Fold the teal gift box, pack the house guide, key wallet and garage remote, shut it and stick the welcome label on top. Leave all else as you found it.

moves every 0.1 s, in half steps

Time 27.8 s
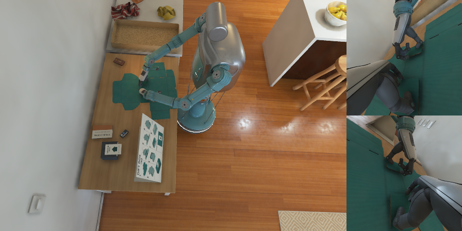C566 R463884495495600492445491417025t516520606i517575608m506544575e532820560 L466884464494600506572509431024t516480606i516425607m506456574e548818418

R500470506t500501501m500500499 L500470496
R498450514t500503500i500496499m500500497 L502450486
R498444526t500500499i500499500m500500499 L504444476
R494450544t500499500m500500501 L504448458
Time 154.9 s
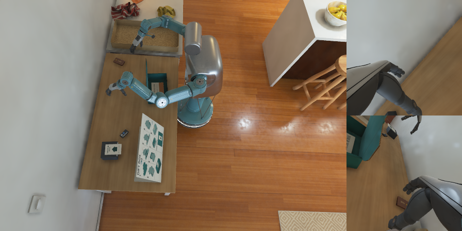C566 R445844554486599510434498425082t515498624i521595626m504596625e507827619 L425823428506599488600494500096t515509624i521398625m504397626e503815419

R375566492502474504500 L488540373478438495500
R379566492502476504500 L494542378478440495500
R391560493502478504500 L497546394482448497500
R405552494502480506500 L500546410484458497500
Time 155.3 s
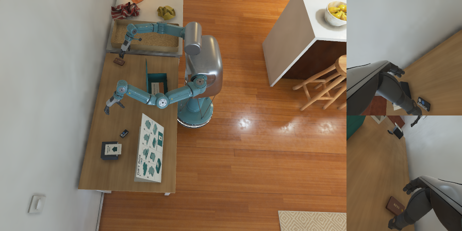C566 R420858552484598508449499414082t515498624i521595626m504596625e497830603 L424832403517596479590494542096t515509624i521398625m504397626e503814418

R418550495502484506500 L507554419486462497500
R434560496502488504500 L518578431486460497500
R452566497502490502500 L528604436486460497500
R476560498 L533614444486462497500
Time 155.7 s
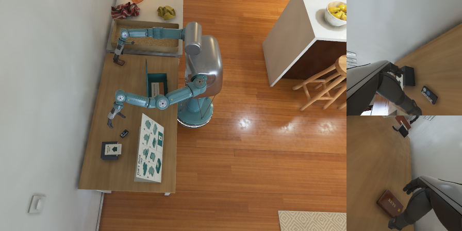C566 R405871552482598508458499409082t515498624i521595626m504596625e490828586 L428848387526593476574497567096t515509624i521398625m504397626e504820417

R492542499 L531612452488468499500
R498520502 L524604468490476499500
R498504500500500502500 L515590481494486498500
L507568492
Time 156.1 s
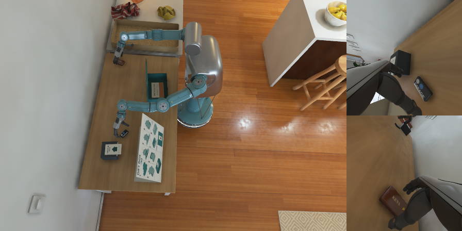C566 R404876551481598508459499409082t515498624i521595626m504596625e490829583 L433870379532591475560501580096t515509624i521398625m504397626e506830417

L502542498500498500500
L500520500
hold
L500500500
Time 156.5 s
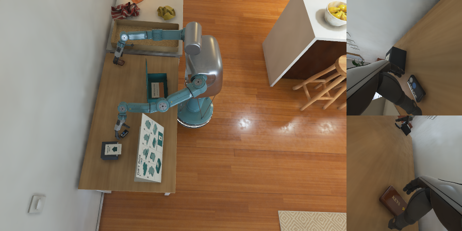C566 R404876551481598508459499409082t515498624i521595626m504596625e490829583 L434876379532591475559501580096t515509624i521398625m504397626e506831418

hold
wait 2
R502500500
hold
hold
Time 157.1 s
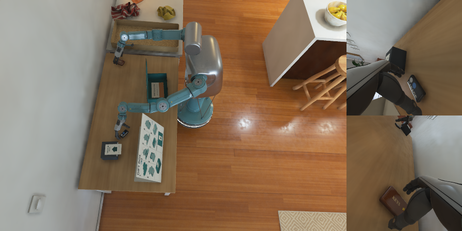C566 R404876551481598508459499409082t515498624i521595626m504596625e490830584 L434876379532591475560501580096t515509624i521398625m504397626e506831418

R502520498500502500500 L500518502500498500500
R504536496 L502536504500496500500
R504536496500502500500 L500536504
R502524498 L500524502
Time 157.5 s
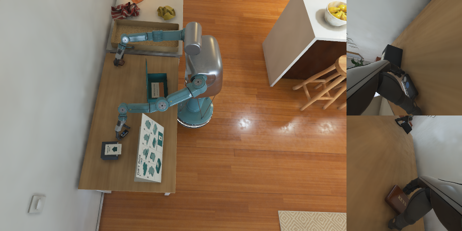C566 R405882550481598508458499409082t515498624i521595626m504596625e491833583 L434882380533591476558501581096t515509624i521398625m504397626e505833420

L500512500
R500512502
hold
Rt500503500i500498500m500497500 Lt500497501i500501500m500502500
Rt500508500i500492500m500492500 Lt500491501i500506500m500508500
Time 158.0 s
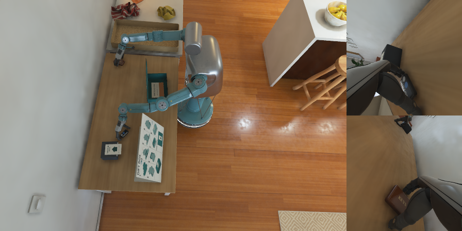C566 R405882550480598508458498409082t515498624i521595625m505595625e491833583 L434882379532591475558502581096t515509624i521398625m504398626e505833421

Rt500512500i500488500m500488500 Lt500488500i501512500m500511500
Rt501513500i500487500m500488500 Lt500490500i501513501m500511500
Rt501513500i501487500m500488500 L502506500t501491500i501513501m500512500
Rt501512500i501487500m500488500 Lt501489500i501513501m500512500
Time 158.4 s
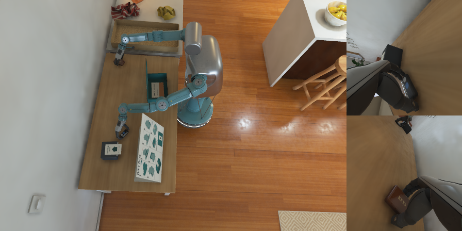C566 R405882550480598507458498409061t514508624i520587625m505580625e491833583 L434882379532591475558502581073t514497625i520406625m504412626e505833421

Rt501512500i501487500m500501500 Lt501489500i501512500m500512500
Rt501499500i500488500 Lt500502500i501511500m500499500
Ri500488500 Li501511500
Rt501504500i500498500m500497499 Lt500495500i501502500m500503499
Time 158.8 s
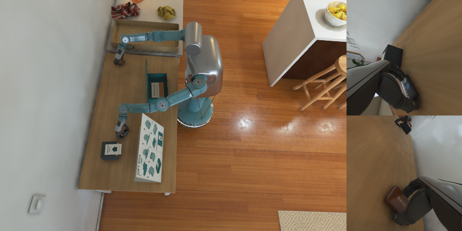C566 R405882550480598507458498409055t514510624i521579626m505581626e491833583 L434882379532591475558502581069t515497625i520413625m504413626e505833421

Rt502515499i500493499m500493499 Lt501483500i500507500m500507499
Rt502525497i500487498m500491499 Lt502474498i500513499m500510498
Rt502526496i500483497m500491498 Lt502473497i500517499m500511498
Rt502525495i500482497m500489498
Rt502525495i500482497 Lm500512498
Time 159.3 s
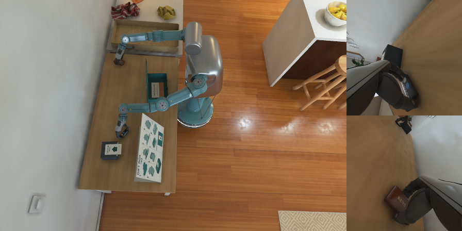C566 R405882550480598507458498409049t514514624i521578625m504578625e491833583 L434882379532591475558502581064t515493625i520414625m504414625e505833421

R500514502
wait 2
R500508502 L500500500
R500498502 L500488500
R500476502 L500462500
R504450502 L502434500
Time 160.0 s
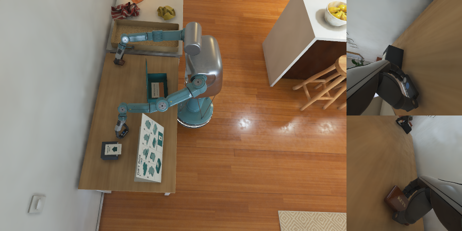C566 R405880551481598508458499409049t515514624i521578625m504578625e491832584 L434879379533591475558501581064t516493625i520414625m504414625e505832420

R524430500500496500500e507484548 L502414500e501464480
R550426501500494500500 L500404504500500502500
R580434501500490500500 L503400516499500512500
R604444501500486498500 L508400528497500522500
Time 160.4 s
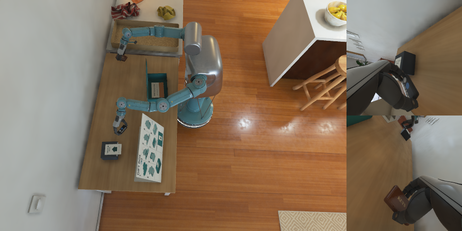C566 R415865551480598507462499408049t515514624i521578625m504578625e495831598 L434859381529592475558504581064t516493625i520414625m504414625e506826414

R618448501500484498500 L514418533498498524500
R624446500498484498500 L516438535500498524500t500474497
R628448496498484498500 L512468525499500516500
R630450494500482498500e544486561 L507490510
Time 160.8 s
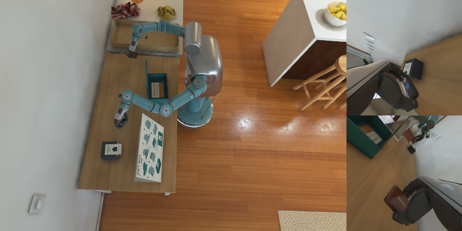C566 R441854550479598505472499404049t515514624i521578625m504578625e505832615 L436845387513596473557515581064t515493625i520414625m504414625e511828408

R632452492500482496500e541480553
R630452490500482496500e537480546
R610462491500484498500
R580472493500488498500
